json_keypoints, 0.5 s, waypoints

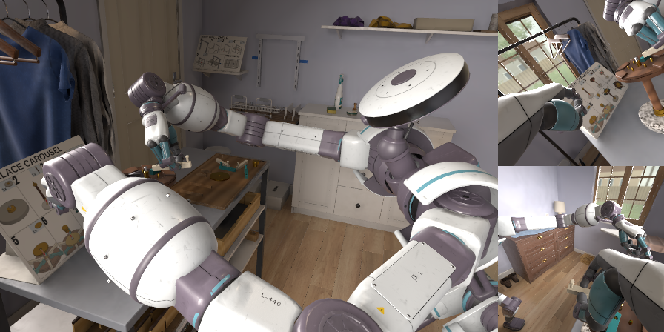R 724 -43 1089, -45 7 -89, 8 100 5, 2, tips 25 41 133, 27 71 136, 9 56 78. L 912 202 1064, 24 -23 -94, -66 67 -33, 0, tips 45 -96 117, 40 -136 150, 7 -49 81. Base. Camera 539 864 1469, 0 -93 -37, -100 -1 4
{"right": {"points": [778.4, -52.4, 1195.2, 723.4, -54.2, 1088.0, 725.1, -32.7, 1089.0], "thumb": [24.9, 41.3, 132.9], "index": [27.0, 70.5, 135.9], "middle": [9.0, 56.2, 78.0]}, "left": {"points": [883.6, 229.6, 1177.0, 905.5, 208.2, 1060.6, 918.7, 194.8, 1067.3], "thumb": [44.7, -96.2, 117.1], "index": [40.3, -136.2, 149.6], "middle": [7.4, -49.5, 80.7]}, "base": [0.0, 0.0, 0.000]}

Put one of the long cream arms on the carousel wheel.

{"right": {"points": [779.5, -50.5, 1190.3, 723.7, -53.3, 1083.6, 724.5, -33.2, 1084.5], "thumb": [25.8, 46.6, 130.8], "index": [28.0, 64.5, 132.8], "middle": [9.0, 56.5, 77.7]}, "left": {"points": [882.9, 229.6, 1176.7, 904.8, 208.2, 1060.3, 918.0, 194.8, 1066.9], "thumb": [44.6, -95.9, 116.9], "index": [40.2, -136.4, 149.5], "middle": [7.4, -49.5, 80.6]}, "base": [0.0, -0.2, -0.001]}
